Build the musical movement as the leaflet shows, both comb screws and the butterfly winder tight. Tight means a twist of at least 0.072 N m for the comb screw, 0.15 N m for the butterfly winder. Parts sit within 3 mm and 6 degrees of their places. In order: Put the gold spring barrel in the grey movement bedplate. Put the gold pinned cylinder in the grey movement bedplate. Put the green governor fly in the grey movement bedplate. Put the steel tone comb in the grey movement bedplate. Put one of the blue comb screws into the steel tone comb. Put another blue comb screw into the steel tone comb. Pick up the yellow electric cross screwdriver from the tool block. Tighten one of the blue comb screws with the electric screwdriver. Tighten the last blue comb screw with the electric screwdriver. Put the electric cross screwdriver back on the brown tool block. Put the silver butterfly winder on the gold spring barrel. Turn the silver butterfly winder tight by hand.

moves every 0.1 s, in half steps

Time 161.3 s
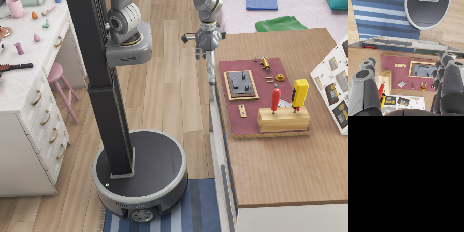C543 R520698536501600499494501600152t500408676i530590678m500590678r470590678e455579579

R499502494
B500500498
B500500492
B500500483
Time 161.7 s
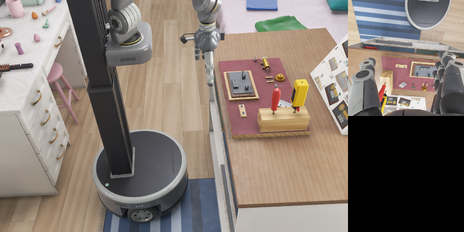C543 R519697535500600499495501600152t500408676i530590678m500590678r470590678e454579579

B500500475
R501504496 B500500467
B500500460
B500500453
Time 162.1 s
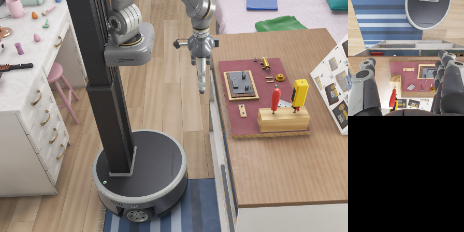C543 R512698524500600499506501600152t500408676i530590678m500590678r470590678e453579576

B500500447
B500500441
B500500435
R501500496 B500500431
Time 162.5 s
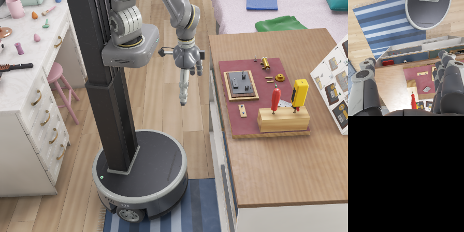C543 R497698507500600499525501597152t500408676i530590678m500590678r470590678e449579570

B500500427
R501502496 B500500424
B500500417
R531514502500500502500 B501500417
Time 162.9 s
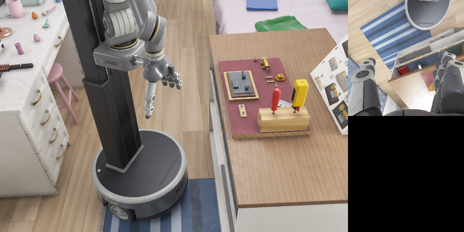C543 R472697490501600499548500588152t500408676i530590678m500590678r470590678e443579563

B502500419
B501500420
B499500421
B499500422
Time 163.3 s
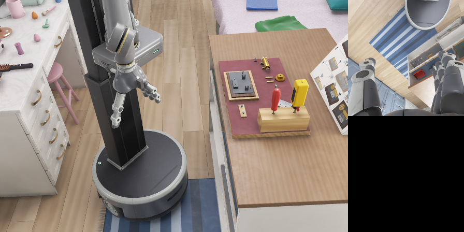C543 R447698479500600500568500573152t500408676i530590678m500590678r470590678e435579558

B500500425
R506494509 B500500430
B499500433
B500500438
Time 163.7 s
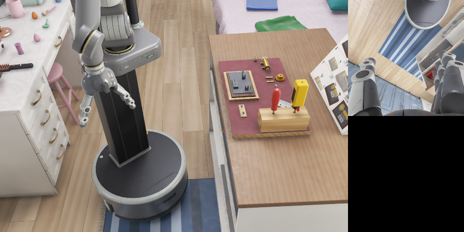C543 R423697477500600499582501557152t500408676i530590678m500590678r470590678e428579557

R500506490 B500501443
B500501450
B500501457
B500501463
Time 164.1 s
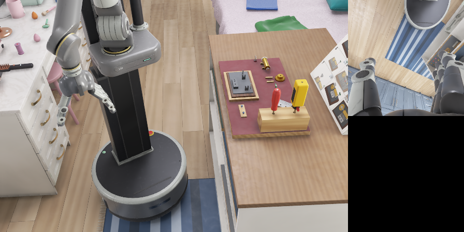C543 R405698477500600499590501544152t500408676i530590678m500590678r470590678e422579555

B500501471
R498502498 B500501479
B500501487
R505502495 B501501495
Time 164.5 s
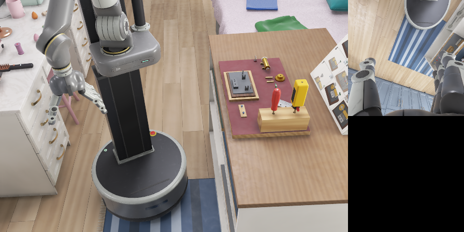C543 R399698478500600499592500539152t500408676i530590678m500590678r470590678e420579555

R501502496 B507501500
B519501500
B532501497
B543500494
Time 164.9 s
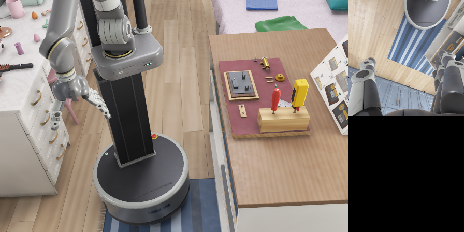C543 R404698469500600499592501540152t500408676i530590678m500590678r470590678e423579548

B551500493
B559499491
B561499493
B563500500
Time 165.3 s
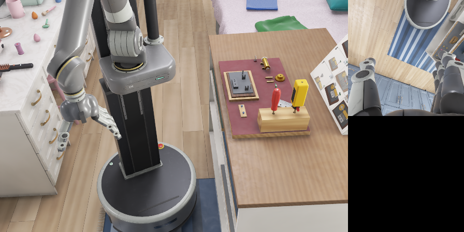C543 R417698443499600500592501539152t500408676i530590678m500590678r470590678e432578526

B558500498
B550499496
B541499496
B530500499
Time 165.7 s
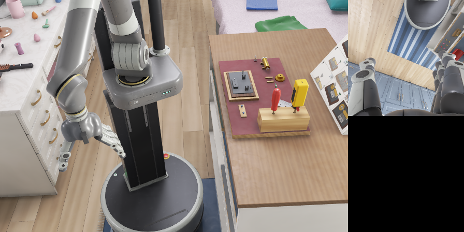C543 R422698425499600500592501539152t500408676i530590678m500590678r470590678e442578508

B517500500
B506500500
B500500509
B499500523
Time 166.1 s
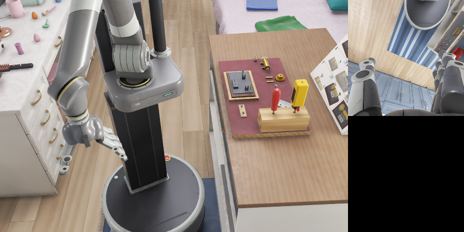C543 R424697422500600499592500540152t500408676i530590678m500590678r470590678e444578504

R502502500 B500500537
B500500548
R502502500500498500500 B500500557
R502502502 B500500564
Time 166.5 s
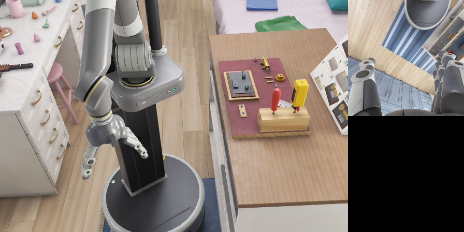C543 R442697421500600499584500554152t500408676i530590678m500590678r470590678e448578504

B499500569
B499500573
B500500574
B500500573
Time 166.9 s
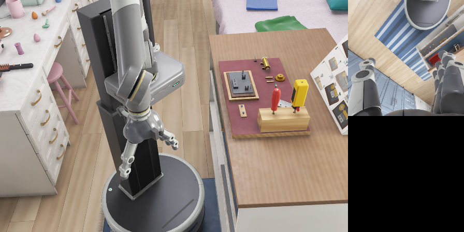C543 R468698424500600499570500572152t500408676i530590678m500590678r470590678e455578507

B500500569
B500500562
B499500554
B499500545
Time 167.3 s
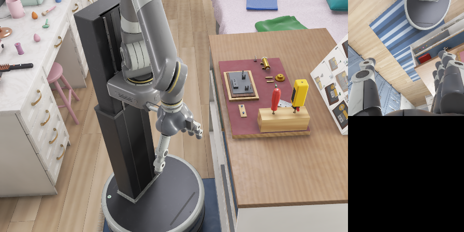C543 R489698430500600499555501583152t500408676i530590678m500590678r470590678e461578510

B500500534
B500500521
R498502498
hold
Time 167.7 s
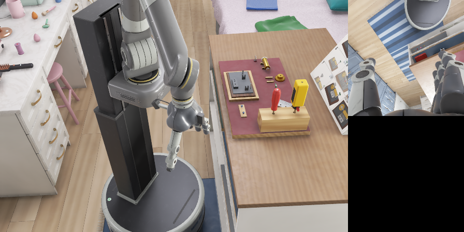C543 R494697433500600499551501586152t500408676i530590678m500590678r470590678e463578511

hold
hold
hold
Ri500502499r500502499
Ri500511495r500511495
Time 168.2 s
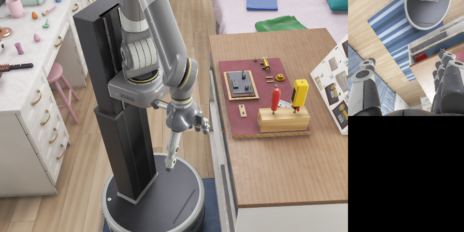C543 R494697433500600499551500586152t500408676i530591678m500590678r470591678e463578511

Ri500517491r500517491
Ri500523487r500523487
Ri500521487r500521487
Ri500518487r500518487
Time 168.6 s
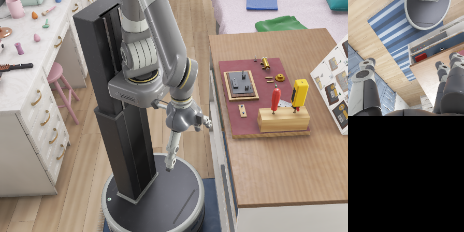C543 R494697433500600499551500586152t500407676i530615665m500590678r470615665e463578511

hold
hold
hold
R511504514t500509500m500492500
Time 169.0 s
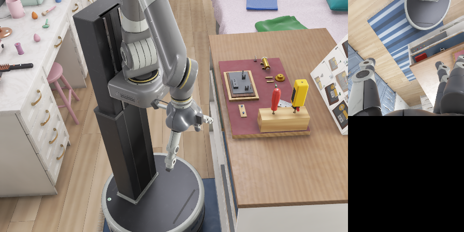C543 R494697433500600499551500586152t500407676i530624658m500590678r470624657e463578511

R522508530500498500500t500512500m500488500
R539512551t500511500m500489500
R554516569500498500500t500509499m500490499
R563518579500496500500t500508499m500489499
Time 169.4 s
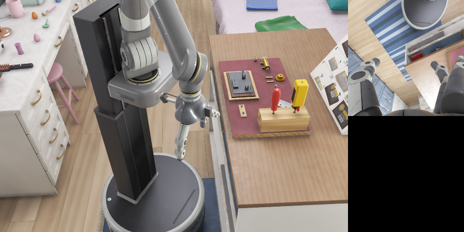C543 R502700444500600499550501587132t500420676i530624657m500576678r470624657e463577516

R566518585500496500500t500507500m500489500
R566518587502496500500t500506500m500488500
R566518587502496500500t500507500m500488500
R566520587502496500500t500508500m500488500
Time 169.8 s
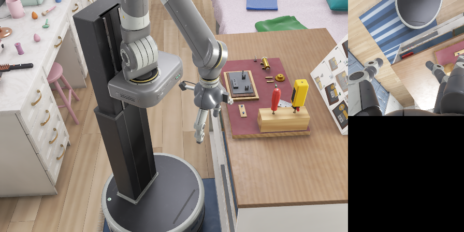C543 R517703463500600499547501588109t500429676i530624657m500561678r470624657e463576521

R569520588500496498500t500508499m500488500
R569520588500496498500t500508499m500488500
R566518587502496500500t500509500m500488500
R566518585502496500500t500509500m500488500
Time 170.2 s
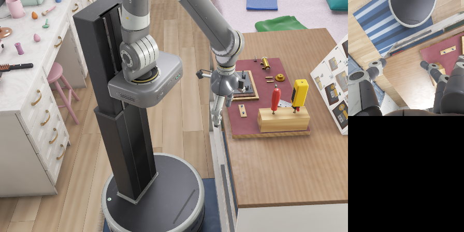C543 R532707483499600499545502589086t500438676i530624657m500547678r470624657e467577522

R568520586502496498500t500510500m500488500
R569520588502496498500t500510500m500490500
R569518588502496498500t500510500m500495500
R568518586502496498500t500512500m500496500
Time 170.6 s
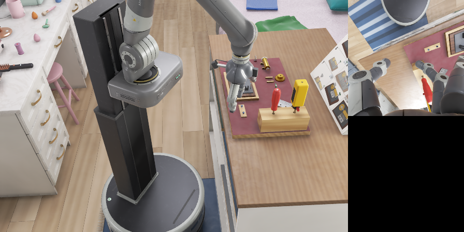C543 R547711502500600499542501591063t500449676i530624657m500535678r470624657e475578520

R566520587502496500500t500512500m500498500
R568520586502496500500t500512500
R568518586502496498500t500502499m500496499
R566518587502496498500t500508498i500498502m500485496r500498502
